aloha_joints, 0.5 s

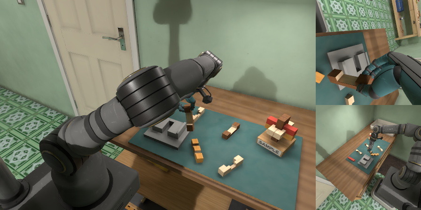R joints 83 49 76 100 160 -64 60, 453 -122 990, 38 -12 -92, -27 94 -23, 18, tips 13 23 104, 19 53 106, 3 53 106. Torso joints 574. Base. Camera -135 -377 1462, 68 44 -58, 52 -85 -4
[1.453, 0.858, 1.329, 1.743, 2.797, -1.124, 1.041, 0.22, 0.013, 0.023, 0.104, 0.019, 0.053, 0.106, 0.003, 0.053, 0.106, 0.574, 0.000, 0.000, 0.000]

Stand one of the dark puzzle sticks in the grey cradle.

[1.673, 1.237, 1.528, 2.003, 2.687, -0.820, 1.232, 0.04, 0.014, 0.046, 0.096, 0.018, 0.040, 0.101, 0.003, 0.044, 0.102, 0.574, 0.000, 0.000, 0.000]
